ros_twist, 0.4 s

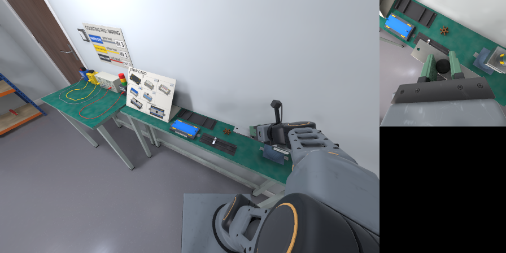R 376 -117 253, 71 14 -69, 20 -98 1, 29. Base. Camera 19 167 667, 67 1 -74, 1 -100 0

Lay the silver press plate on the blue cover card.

twist: {linear: {x: 0.151, y: 0.242, z: -0.040}, angular: {x: 0.00, y: 0.00, z: 0.00}}
gripper: {position: 0.020}
cmd_vel: {linear: {x: 0.000, y: 0.000}, angular: {z: 0.000}}
